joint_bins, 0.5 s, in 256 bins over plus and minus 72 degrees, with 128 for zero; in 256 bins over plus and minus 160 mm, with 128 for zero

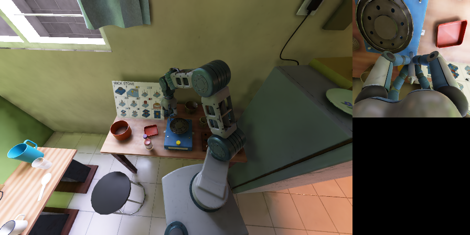R joints 35 -63 27 102 0 51 -11, 545 92 127, 0 0 -100, 78 63 0, 14, tips 0 -17 155, 17 0 155, 0 17 155, -16 0 154. Torso joints 486. Base. Head -11 52. Camera 14 149 773, 60 -12 -79, -19 -98 0

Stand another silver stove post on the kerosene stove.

126 130 114 123 129 148 123 22 128 128 128 128 128 128 128 128 128 128 128 128 128 128 128 128 128 128
